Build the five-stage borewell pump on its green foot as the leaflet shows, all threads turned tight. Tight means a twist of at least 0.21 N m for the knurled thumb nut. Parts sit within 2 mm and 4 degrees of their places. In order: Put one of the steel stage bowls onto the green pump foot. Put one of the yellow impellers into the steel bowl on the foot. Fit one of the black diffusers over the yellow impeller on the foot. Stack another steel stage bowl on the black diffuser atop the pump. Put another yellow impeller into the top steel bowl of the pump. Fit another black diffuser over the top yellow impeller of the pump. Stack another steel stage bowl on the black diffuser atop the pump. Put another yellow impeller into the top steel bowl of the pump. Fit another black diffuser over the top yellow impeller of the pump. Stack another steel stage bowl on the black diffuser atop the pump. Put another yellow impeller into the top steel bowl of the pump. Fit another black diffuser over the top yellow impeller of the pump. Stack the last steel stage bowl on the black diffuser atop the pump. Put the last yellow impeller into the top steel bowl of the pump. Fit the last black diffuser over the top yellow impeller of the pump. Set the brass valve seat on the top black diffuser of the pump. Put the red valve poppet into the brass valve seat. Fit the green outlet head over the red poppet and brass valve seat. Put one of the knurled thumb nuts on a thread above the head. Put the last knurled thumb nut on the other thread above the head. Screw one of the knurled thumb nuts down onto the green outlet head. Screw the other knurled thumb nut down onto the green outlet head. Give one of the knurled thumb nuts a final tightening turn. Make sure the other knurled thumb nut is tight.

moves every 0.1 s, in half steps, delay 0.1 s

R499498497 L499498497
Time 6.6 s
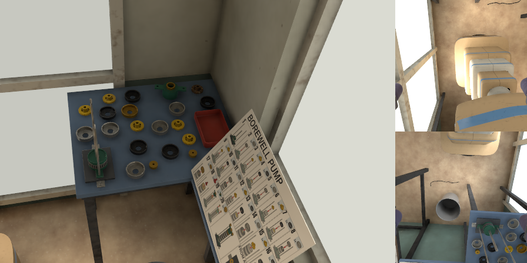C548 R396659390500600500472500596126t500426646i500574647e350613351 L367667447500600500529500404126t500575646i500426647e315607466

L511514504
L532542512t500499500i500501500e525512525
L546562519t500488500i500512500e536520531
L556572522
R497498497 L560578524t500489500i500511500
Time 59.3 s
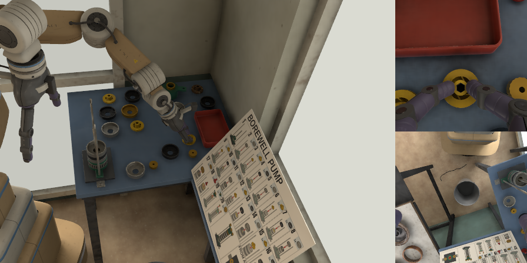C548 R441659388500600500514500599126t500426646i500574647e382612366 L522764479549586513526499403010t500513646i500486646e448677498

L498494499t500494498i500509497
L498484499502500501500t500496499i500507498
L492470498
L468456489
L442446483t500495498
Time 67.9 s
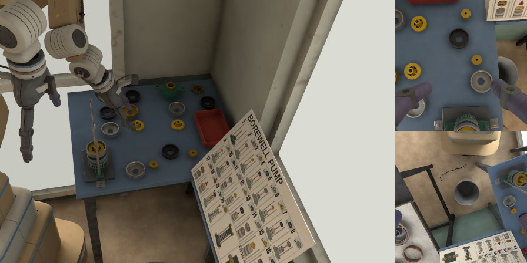C548 R441659388500600500514500599126t500426646i500574647e382611366 L479723455542590512526501403063t500540646i500460646e434633490

L557582519497500501500
L558582517497500501500e547590517
L557584519497500501500e544598519
L555584518497500503500e535594507
L552580515e526582498
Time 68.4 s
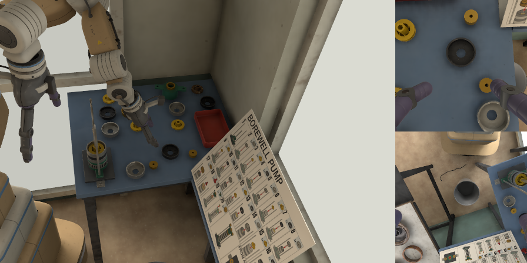C548 R441659388500600500514500599126t500426646i500574647e382611366 L496746461538592511526501404064t500540646i500460646e445655493

L551576512499502502500e520576490
L541560509e514564490
L527544507498500499500e509552492
L512522502e504528493
L503504499e502512494
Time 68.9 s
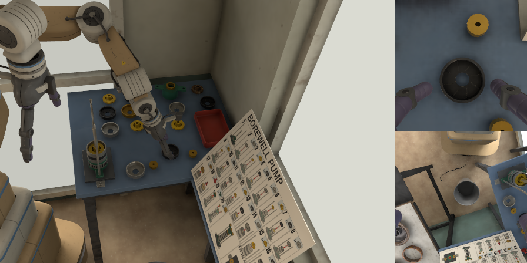C548 R441659388500600500514500599126t500426646i500574647e382611366 L505761464536593510526500403064t500540646i500460646e449669491

Le501504498
hold
hold
hold
L497510497
L497522495t500495500i500505500
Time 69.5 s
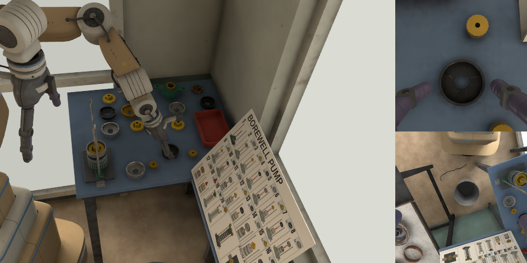C548 R441659388500600500514500599126t500426646i500574647e382611366 L506761464537593510526500403064t500540646i500460646e449670491

L497520497
L496512499t500495500i500505500
L496504499t500495500i500505500
Lt500499500i500505500
Lt500498500i500504500
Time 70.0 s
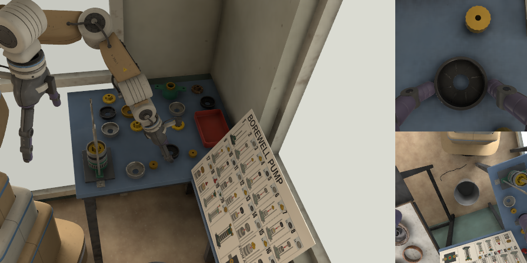C548 R441659388500600500514500599126t500426646i500574647e382611366 L506766463537593510526500403053t500535646i500465646e449672491

L498498499t500494499i500510499
Lt500490498i500515497
Lt500490498
Lt500489498i500516497
hold
L498496499
L498484499
L494468498
L479448493
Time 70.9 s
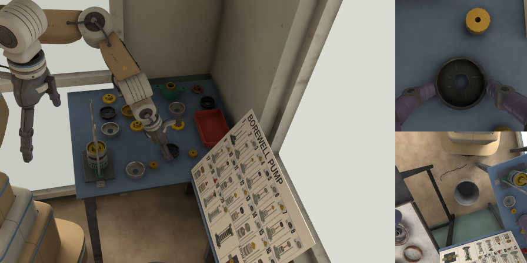C548 R441659388500600500514500599126t500426646i500574647e382611366 L505763463537593510526500403051t500534646i500466646e449670491

L464430488
L450422486
L442418483501500503500
L437418479
L433418478e478430495
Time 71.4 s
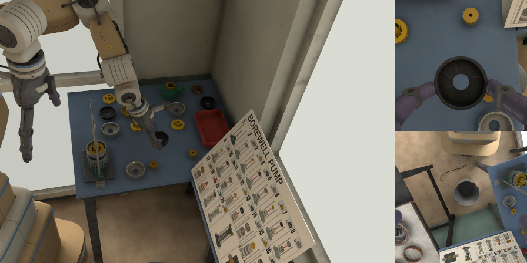C548 R441659388500600500514500599126t500426646i500574647e382611366 L493743459537593509525500403051t500534646i500466646e445657496

L433416478e471418486
L432418478e465418484
L432418478e459418482
L433420478e451420482
L432420478e445424482
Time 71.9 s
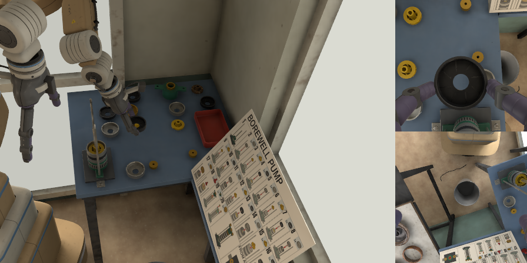C548 R441659388500600500514500599126t500426646i500574647e382611366 L475722454537592509525500403051t500534646i500466646e435634493

L430420477e447436487
L428420474e443438488
L430424477e435440487
L424428475e436448490
L424438475e448462491
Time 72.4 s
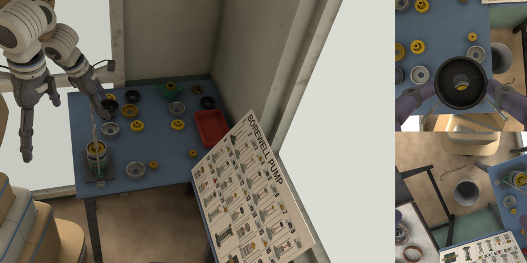C548 R441659388500600500514500599126t500426646i500574647e382611366 L456702448537592510526500403051t500534646i500466646e418617490

L433458478
L449486483
L466520487
L482550492
L494572498499500502500
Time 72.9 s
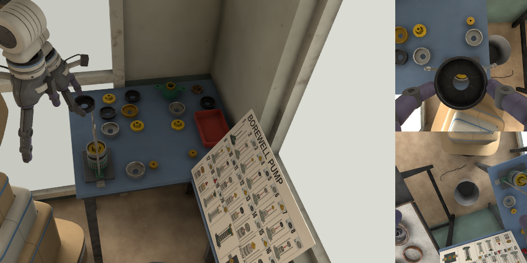C548 R441659388500600500514500599126t500426646i500574647e382611366 L445700444537592510526500403051t500534646i500466646e413614488

L506578502
L515564505e540530481
L519544506
L510520503
hold
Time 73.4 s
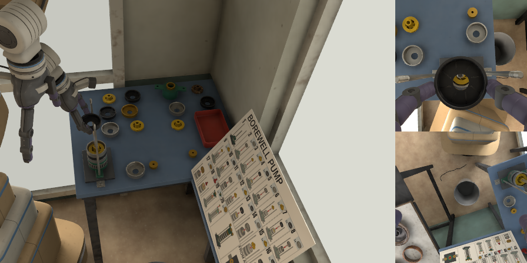C548 R441659388500600500514500599126t500426646i500574647e382611366 L448717445535593510526501403051t500534646i500466646e424621483

L498496499
hold
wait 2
L504502501
L510510503
L505542504
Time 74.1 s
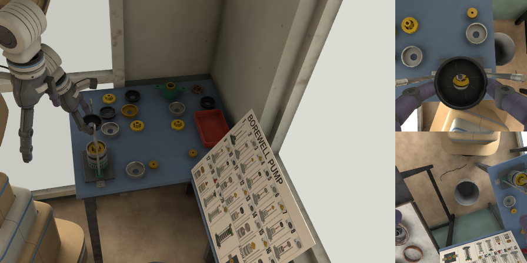C548 R441659388500600500514500599126t500426646i500574647e382611366 L449718446536593510526500403051t500534646i500466646e425623483

L500576500
L498592499
L498588499
L498564499e527546469
L497538501
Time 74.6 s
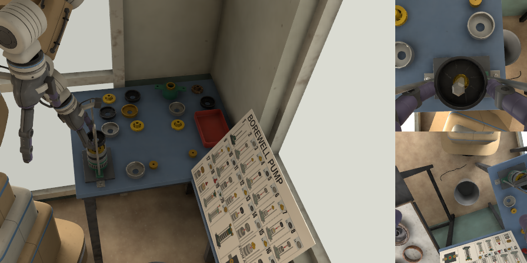C548 R441659388500600500514500599126t500426646i500574647e382611366 L450739446535593510526501403051t500534646i500466646e436636473

L497520501
L497510501
L498504499
hold
hold
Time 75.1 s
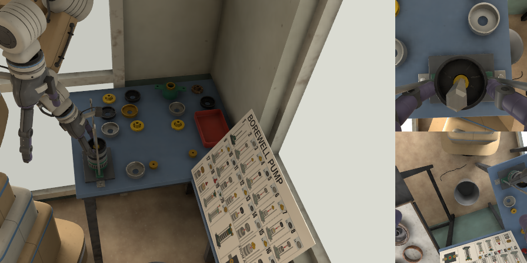C548 R441659388500600500514500599126t500426646i500574647e382611366 L450744446536593510526500403051t500534646i500466646e437639472

Lt500492499i500512498
Lt500497500i500504500
Lt500501500i500499500
Lt500502500i500498500
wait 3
L488492498
L478482495498498499500
L472458497498496499500
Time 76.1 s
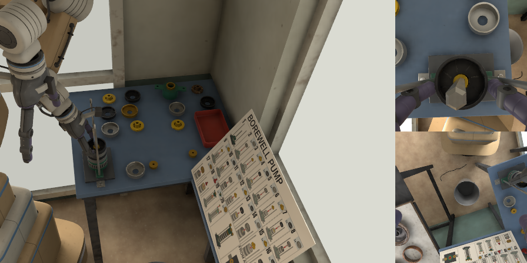C548 R441659388500600500514500599126t500426646i500574647e382611366 L449743446536593510526500403055t500536646i500464646e437638471

L472432503500494500500
L472412514502492501500
L475406524502490501500t500504500i500496500
L480404529500490500500e443440565
L482402534500490500500e438446574
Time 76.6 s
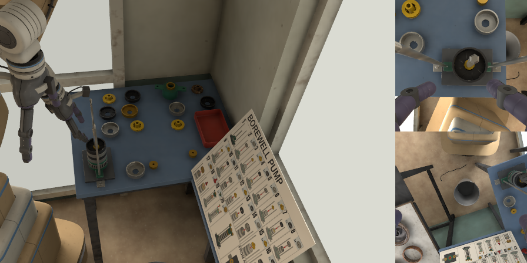C548 R441659388500600500514500599126t500426646i500574647e382611366 L442722449536593512533499406059t500538646i500463646e423621483

L487408540501490503500i500498500e440460575
L494412544501488503500
L507430549502490501500
L520454555502492501500
L540484559502490501500
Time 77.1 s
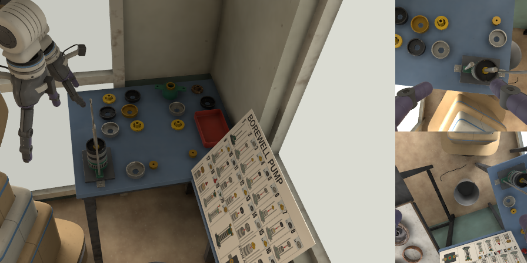C548 R441659388500600500514500599126t500426646i500574647e382611366 L442701462535593514541499409063t500540646i500460646e411615503

L555510562502490501500
L564530557503490499500
L565544553501490498500
L566554549501490498500e540542519
L565558546503490497500
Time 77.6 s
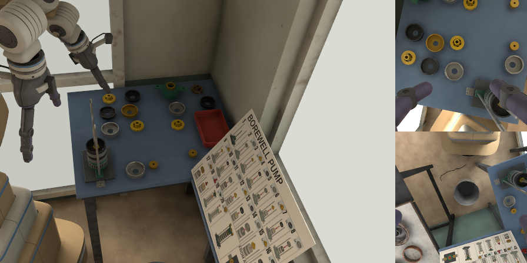C548 R441659388500600500514500599126t500426646i500574647e382611366 L456706476532593517548500412063t500540646i500460646e417623511

L564560542501490496500
L563562540501490498500
L563566540501490498500
L563566538501490496500
L565566538501490496500
